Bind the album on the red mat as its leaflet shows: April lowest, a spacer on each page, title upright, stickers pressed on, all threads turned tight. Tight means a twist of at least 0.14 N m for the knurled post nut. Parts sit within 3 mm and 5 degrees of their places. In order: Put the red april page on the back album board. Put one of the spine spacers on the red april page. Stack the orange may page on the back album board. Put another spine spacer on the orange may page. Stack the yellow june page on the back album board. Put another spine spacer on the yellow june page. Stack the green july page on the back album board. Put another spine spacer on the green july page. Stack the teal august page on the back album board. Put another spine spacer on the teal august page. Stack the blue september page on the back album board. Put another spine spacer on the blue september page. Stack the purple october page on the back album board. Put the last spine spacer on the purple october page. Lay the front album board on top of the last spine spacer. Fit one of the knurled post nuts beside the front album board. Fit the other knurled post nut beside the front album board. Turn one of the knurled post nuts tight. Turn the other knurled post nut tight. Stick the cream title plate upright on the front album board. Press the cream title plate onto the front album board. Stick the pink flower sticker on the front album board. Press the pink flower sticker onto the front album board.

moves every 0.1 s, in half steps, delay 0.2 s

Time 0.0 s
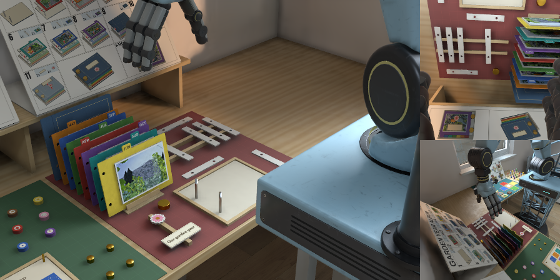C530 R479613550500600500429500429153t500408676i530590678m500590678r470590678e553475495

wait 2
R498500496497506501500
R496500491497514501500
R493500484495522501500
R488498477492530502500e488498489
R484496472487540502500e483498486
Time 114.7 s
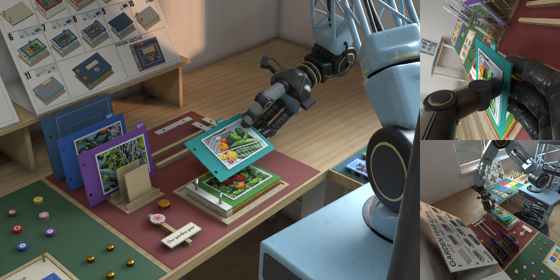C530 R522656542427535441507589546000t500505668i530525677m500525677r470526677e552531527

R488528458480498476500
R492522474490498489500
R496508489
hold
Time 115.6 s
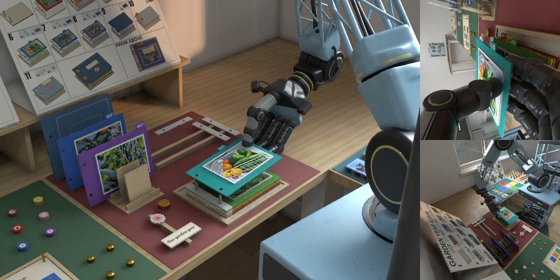C530 R521660532436538434527592527000t500505668i530525677m500525677r470526677e546533526

R500514500
R500512500502500496500
R498508499506500492500
R497506497509500491500
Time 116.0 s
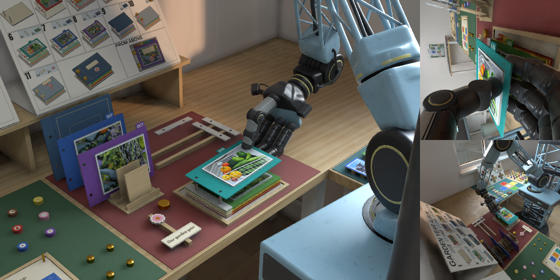C530 R521663533435539434527592527000t500505668i530525677m500525677r470526677e545534528

R497504497510500491500
R496504498508500492500
hold
hold
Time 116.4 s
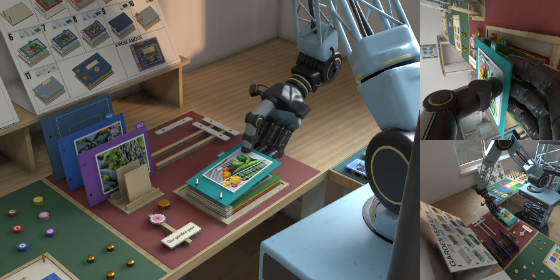C530 R520665532438546437533589532000t500505668i530525677m500525677r470526677e544531524

hold
R507500505t500509496i500488496m500488496r500488496
R512500512t500503499i500495499m500495499r500496499
R524500524t500499500i500501500m500501500r500501500
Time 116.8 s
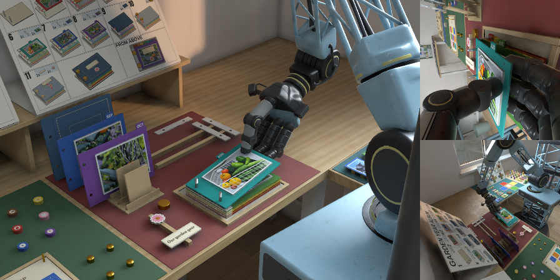C530 R520665532438547437534588533000t500505668i530525677m500525677r470526677e544531523

R531492533503500499500
R526468544510500493500
R507448549515500485500t500499500e499454449
R482462555527500473500t500491503e478448427
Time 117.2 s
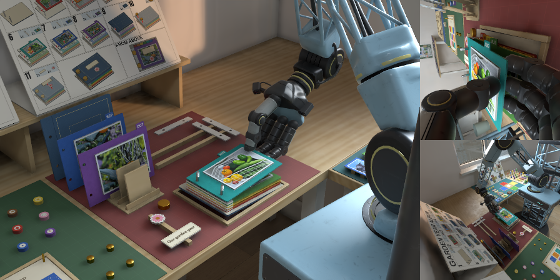C530 R525664537438548438534588534000t500503669i530526677m500526677r470527677e546530524

R462494562537498462500t500484506i500500501m500500501r500500501
R451512566543498458500t500480506i500499501r500499501
R449516565545498457500t500484504m500499501
R451516566545500457500t500489502i500498500m500498500r500498500
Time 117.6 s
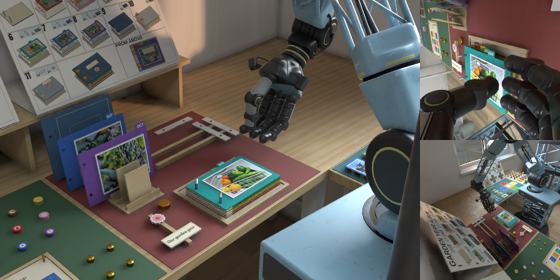C530 R521660549451571449550570550010t500494672i530526678m500527678r470527678e540521509

R450518563545500457500t500494501i500497500m500497500r500498500e459482436
R450518563545500457500i500497500m500497500r500497500e472486450
R450520563545500457500i500497500m500497500r500497500e471494461
R454524554540500463500i500497500m500497500r500497500e453508468
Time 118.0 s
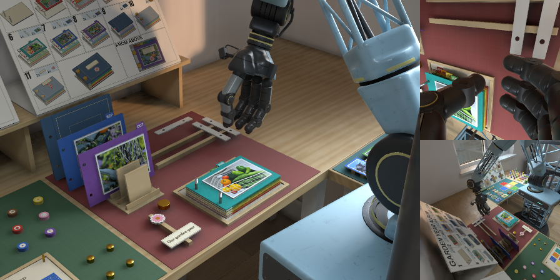C530 R513663561473591470564540565021t500481675i530524678m500525678r470525678e533519499

R462530542532500473500i500497500m500497500r500497500
R479524523521500483500i500497500m500497500r500497500
R491512509m500497500r500497500
hold
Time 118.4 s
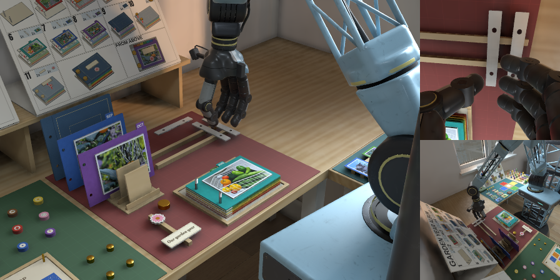C530 R505669573498600497570504571018t500480675i530520678m500521678r470521678e522521493

hold
hold
R501516498
R503532499
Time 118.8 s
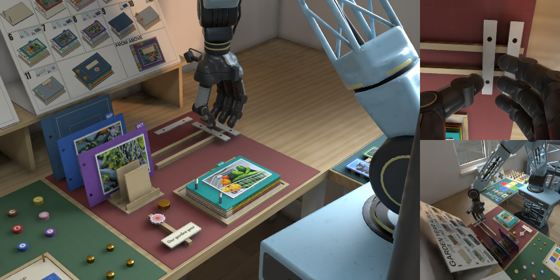C530 R504670574500600499570501571016t500480675i530519678m500519678r470519678e521521492

R503534499
R502522501
R500508500
hold
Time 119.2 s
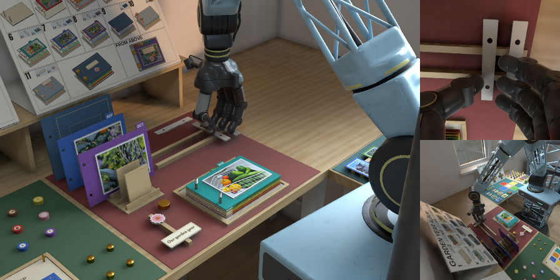C530 R505675574500600499570500572016t500480675i530519678m500519678r470519678e520523495

hold
Rt500502500i500497500m500497500r500497500
Rt500504500i500496500m500495500r500496500
Ri500496500r500495500
Ri500495500m500495500r500495500
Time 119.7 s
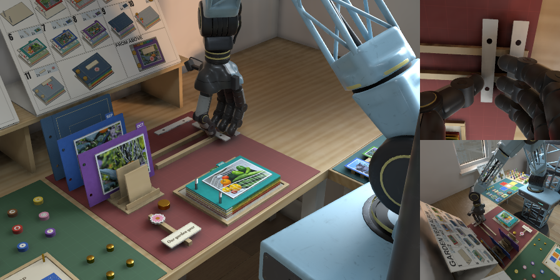C530 R505675574500600499570501572013t500481675i530517678m500517678r470517678e520523495

Rt500504500i500496500m500495500r500495500
Ri500495500m500495500r500495500
Rt500504500i500495500m500495500r500495500
Rt500504500i500495500m500495500r500495500
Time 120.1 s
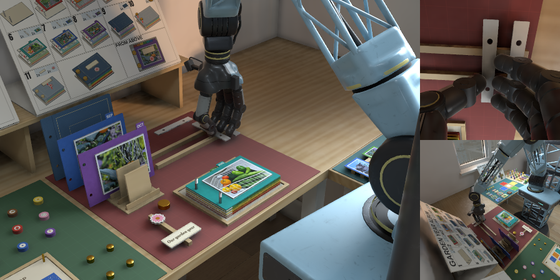C530 R505675574500600499570501572005t500483675i530513678m500512678r470512678e520523495

Rt500504500i500496500
Rt500504500m500498500
Rt500504500
Rt500500501
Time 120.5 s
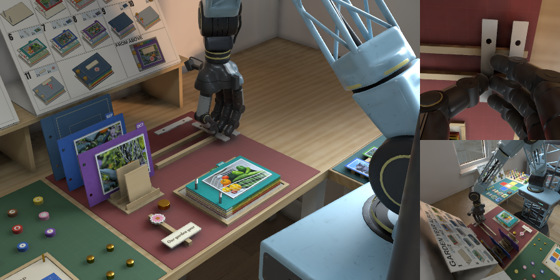C530 R505675574500600499570501571000t500488676i530507678m500508679r470507678e520523495

Rt500503499i500497499m500496499r500497499
Rt500507497i500495498m500494498r500496498
Rt500509496i500494498m500493497r500494498
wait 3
R498498499
R499486497
R501474483
R502466455
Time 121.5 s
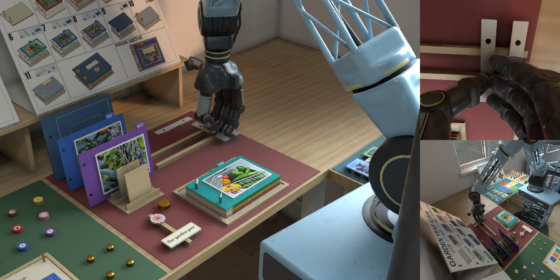C530 R504674574500600499570500571000t500488676i530506678m500507678r470506678e520523494

R503472425
R504478403
R505484391
R506486387
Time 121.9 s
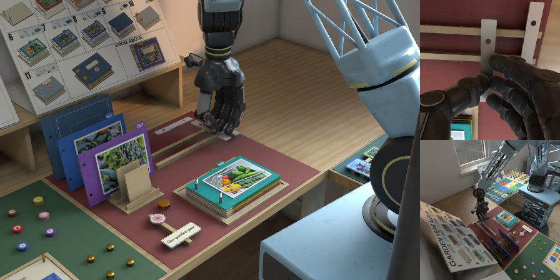C530 R505668561500600500570500572000t500488676i530506678m500507678r470506678e525515484

R506486387e552458442
R506486389e569458454
R505486391e573460458
R504486388e569466458
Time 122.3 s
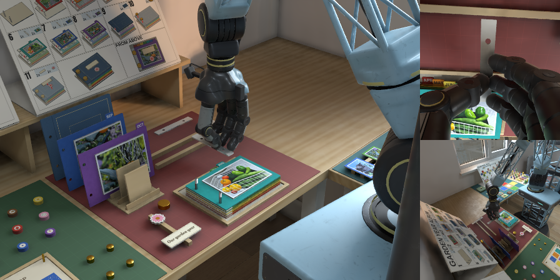C530 R506666541500600500570500572000t500488676i530506678m500507678r470506678e532509473

R502486387e568468460
R504484388e571472464
R502490398e556480468
R497502413e532490477
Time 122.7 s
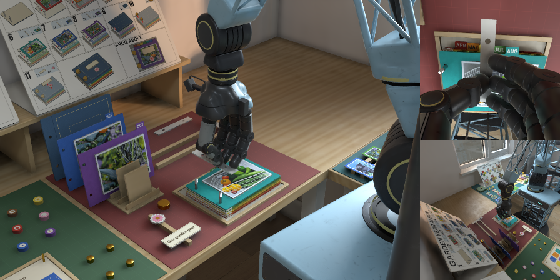C530 R507663515500600501570499572000t500488676i530506678m500507678r470506678e550500463

R496508441
R497506472
hold
R499500502
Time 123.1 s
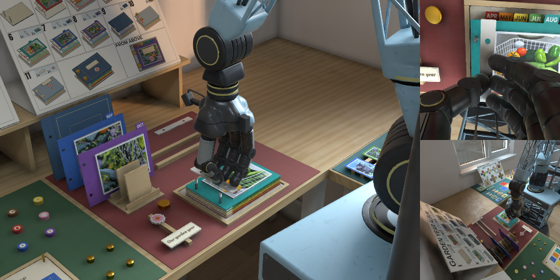C530 R507663502500600500570499572000t500488676i530506678m500507678r470505678e555498459

hold
R498500499
R491502491
R482506486
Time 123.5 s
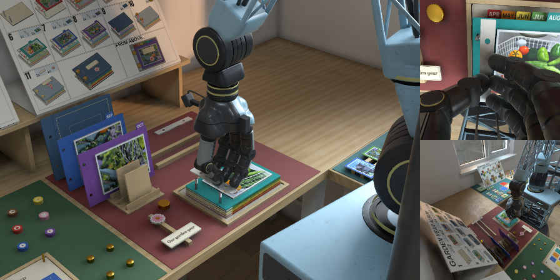C530 R507663502500600500570500572000t500488676i530505678m500507678r470505678e554498459

R486512487
R493518495
R498528499
R500536500
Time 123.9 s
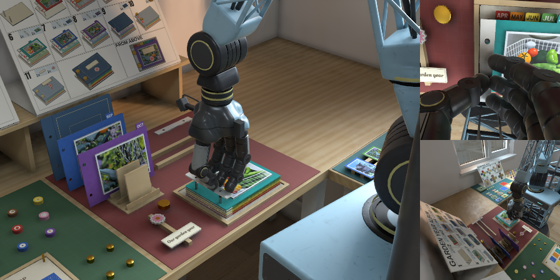C530 R504665500501600500570500572000t500488676i530505678m500507678r470505678e551499460

R500528500
hold
hold
hold
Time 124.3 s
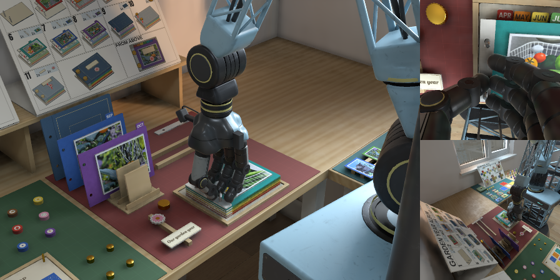C530 R504671500501600500570500572000t500488676i530505678m500507678r470505678e546501462

hold
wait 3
R500498500t500508496i500497498m500495498r500497498
R500496500t500499498i500506499m500503499r500506499
R500494500t500487500i500519501m500514500r500514500
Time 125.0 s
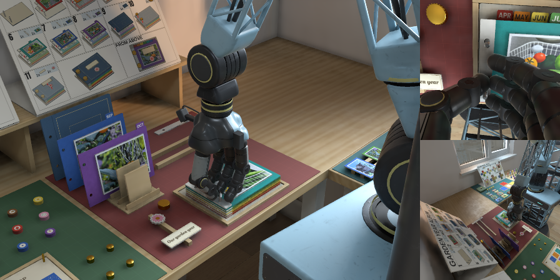C530 R504670500500600500570500572000t500488676i530505678m500507678r470505678e547501462

R500490500t500481501i500524501m500522501r500522501
R502468501t500481501i500519501m500518500r500519501
R504442506499498502500i500511500m500512500r500514501
R506424527501494512500
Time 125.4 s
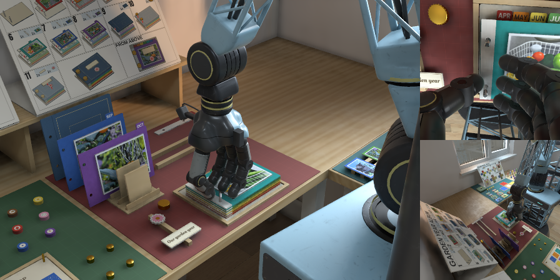C530 R504667500500600500570500572029t500474676i530526678m500525679r470523678e549500461

R507424549502488521500m500503500r500504500
R500448550501486527500
R487476538501486527500
R480494530502486525500
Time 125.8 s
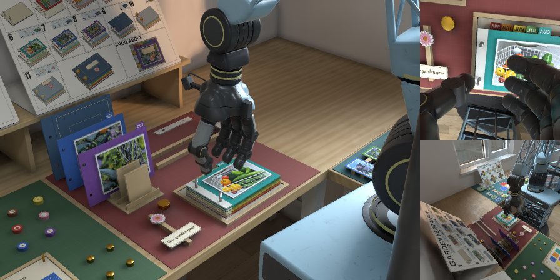C530 R505654507490600500565506575039t500468676i530530678m500530678r470530678e563496457

R480496530502486525500
R483496529502486525500
R481500529502488525500
R479500528503488528500
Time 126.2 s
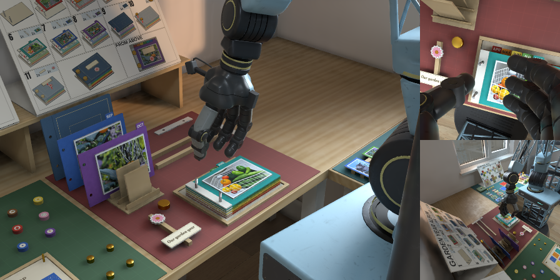C530 R500652514471596499554517582040t500467676i530530678m500531678r470531678e566496459

R479502528503486528500
R480502526501486527500
R476502529501486527500
R475502533502486529500
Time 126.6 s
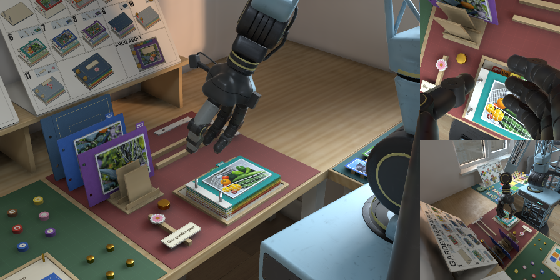C530 R496652518456590497544524587040t500467676i530530678m500531678r470531678e565497463

R474502534503484532500
R471502535502482536500
R465504544503478543500
R458504551503476547500
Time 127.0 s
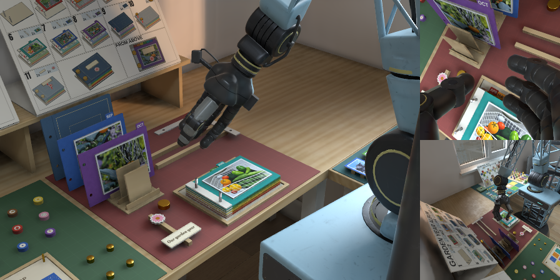C530 R490652525440580493529530591040t500467676i530530678m500531678r470531678e561499473

R457506553504474550500
R458506551504474550500
R458508549502476549500
R457508549500476548500
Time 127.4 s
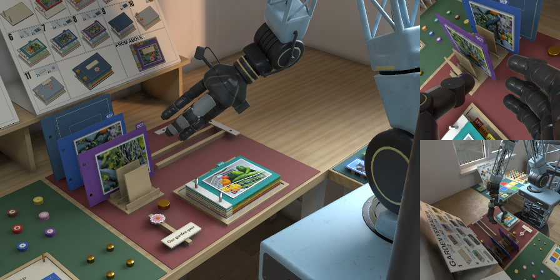C530 R480652536418554481499532595040t500467676i530530678m500531678r470531678e553511500

R456508546502476549500
R453512542503476547500
R452514538502476545500
R450522528502478540500
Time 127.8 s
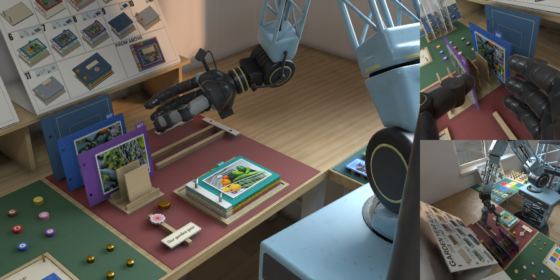C530 R471653545409527467474525593040t500467676i530530678m500531678r470531678e549529523

R449538510501484533500
R455542493499490522500
R474528490
hold
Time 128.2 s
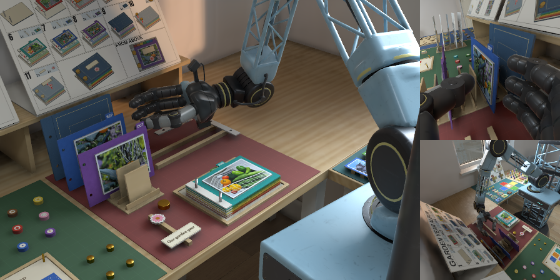C530 R461658548410507457458516589040t500467676i530530678m500531678r470531678e545547539

R501500498500500500500
hold
Rt500506500i500504500m500504500r500504500
R501500498t500518498
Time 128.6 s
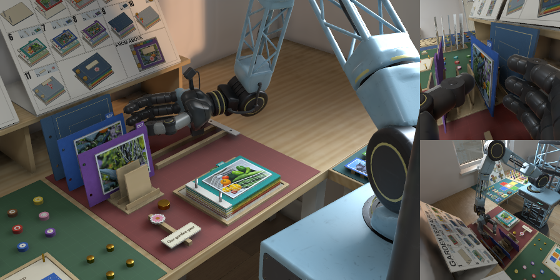C530 R460659548410506456457516589040t500467676i530530678m500531678r470531678e545549540

Rt500519497
Rt500519496
Rt500518495
Rt500515496
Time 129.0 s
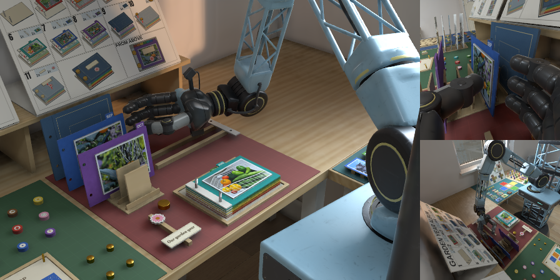C530 R460659548410506456457516589027t500484673i530534678m500534678r470534678e545549540

hold
hold
hold
hold
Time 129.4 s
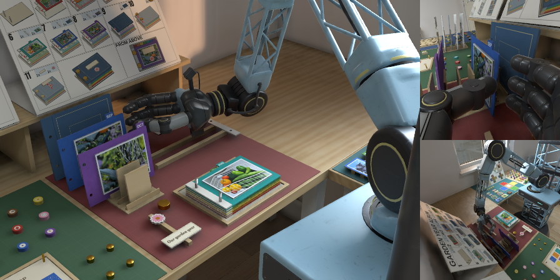C530 R460659548410506456457516589013t500499670i530534678m500535678r470535678e545549540

R483502484500498500500
R468502468497498501500
R460502462497498501500
R465502471500498500500
R479502484
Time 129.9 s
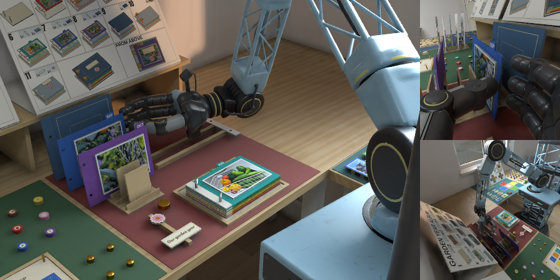C530 R456660544411505455456517588012t500499669i530534678m500535678r470535678e542549539

hold
hold
hold
hold
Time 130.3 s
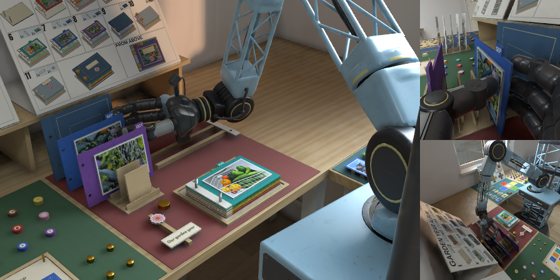C530 R452660541411505454455516588012t500499669i530534678m500535678r470535678e541549539

Rt500508495i500494502m500494502r500494502
Ri500486497m500486497r500486497
Ri500486496m500486496r500486496
Rt500506496i500486496m500486496r500486496
Rt500507495i500486495m500486495r500486495
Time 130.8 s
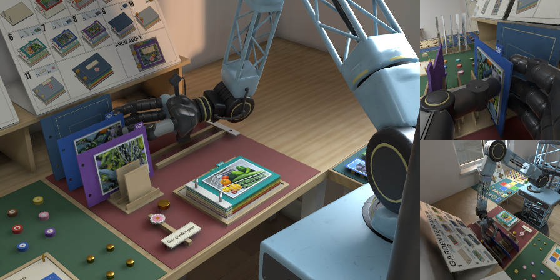C530 R453660541411505454456516588000t500503667i530526678m500527678r470527678e541549538

Rt500508495
Rt500511494r500487495
Rt500513494
Rt500515494
Rt500514494
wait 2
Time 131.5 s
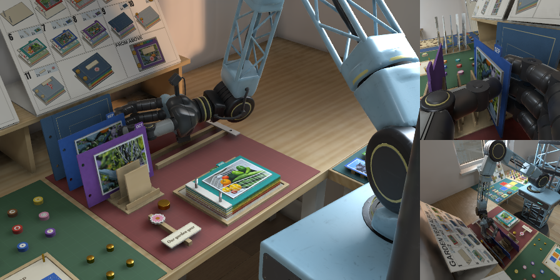C530 R453660541411505454456516588000t500504667i530524677m500524677r470524677e541549539

R510478511
R525462527
R552466551e529482498
R573486572e535502515
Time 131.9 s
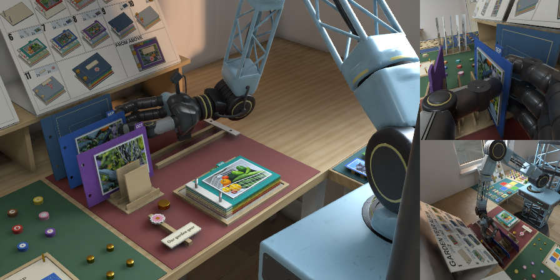C530 R455656543411505454456516588000t500504668i530525677m500525677r470525677e543546538

R585498586e541514527
R588498587e543520530
R585500586e543524530
R585500579496500498500e542522528
